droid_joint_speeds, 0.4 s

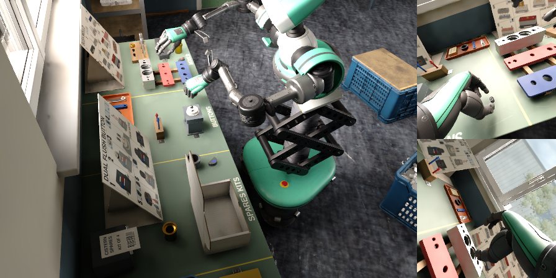R joints 84 85 -67 121 46 -29 22, 619 -293 168, 60 -9 -79, 71 52 48, 61, tips 15 9 124, 24 85 126, 6 84 125, -10 40 66, -21 39 59. L joints 96 16 -91 106 37 -74 107, 521 -131 31, 2 -37 -93, -100 -7 0, 15, tips 15 -26 124, 15 -68 125, 6 -43 74, -10 -40 66, -21 -40 59. Torso joints 115. Base. Camera 776 1194 1047, -18 -69 -70, -97 24 0

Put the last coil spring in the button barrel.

[0.00, 0.00, 0.00, 0.00, 0.00, 0.00, 0.00, 0.37, 0.000, 0.000, 0.000, 0.000, 0.000, 0.000, 0.000, 0.000, 0.000, 0.000, 0.000, 0.000, 0.000, 0.000, 0.000, -0.05, -0.04, -0.03, -0.07, -0.06, 0.03, 0.01, 0.88, -0.001, 0.000, 0.001, -0.001, -0.003, 0.001, 0.003, 0.000, -0.001, 0.002, 0.000, 0.001, 0.001, 0.000, 0.000, 0.000, 0.000, 0.000, 0.000]
